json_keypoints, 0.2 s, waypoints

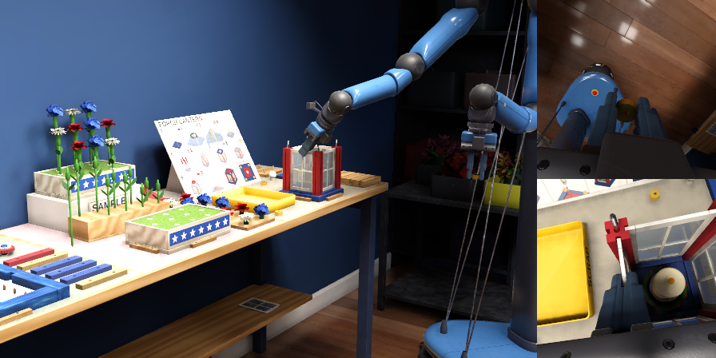R 731 -149 1005, 39 -48 -79, -78 -62 0, 3. L 387 371 1008, 5 2 -100, 83 -55 3, 23. Base. Camera 1514 2176 1425, -27 -94 -21, -96 27 0
{"right": {"points": [684.9, -91.5, 1099.4, 740.2, -141.6, 1004.7, 721.9, -156.2, 1004.6]}, "left": {"points": [380.9, 368.1, 1127.3, 405.5, 359.0, 1008.2, 369.4, 382.9, 1006.8]}, "base": [0.0, 0.0, 0.000]}

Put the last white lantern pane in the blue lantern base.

{"right": {"points": [685.0, -92.1, 1099.2, 746.3, -137.2, 1004.4, 716.2, -161.1, 1004.2]}, "left": {"points": [380.3, 368.3, 1127.9, 395.3, 365.9, 1008.5, 378.2, 376.9, 1007.8]}, "base": [0.2, 0.3, 0.000]}
